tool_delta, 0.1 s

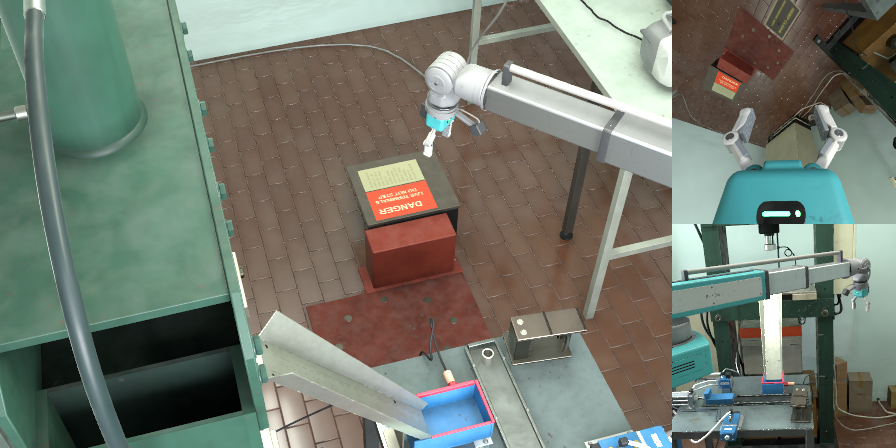R 155 1301 1422, -6 100 3, -59 -1 -81, 64. Camera 2459, -4 74 68, 100 5 0

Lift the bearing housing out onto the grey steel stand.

R515550497495487522500
